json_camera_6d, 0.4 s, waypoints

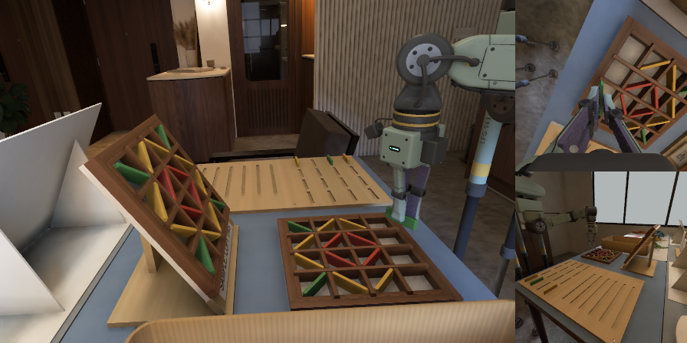R 250 66 527, 6 92 39, -85 25 -46, 6. Base. Camera 354, -5 -92 -38
{"arm": {"position": [0.250, 0.066, 0.527], "rotation": [0.524, 0.301, -0.797, -0.850, 0.250, -0.464], "gripper": 0.006}, "base": [0.000, 0.000, 0.000]}

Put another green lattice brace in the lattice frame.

{"arm": {"position": [0.242, 0.104, 0.456], "rotation": [0.647, 0.259, -0.717, -0.761, 0.284, -0.583], "gripper": 0.000}, "base": [0.000, 0.000, 0.000]}
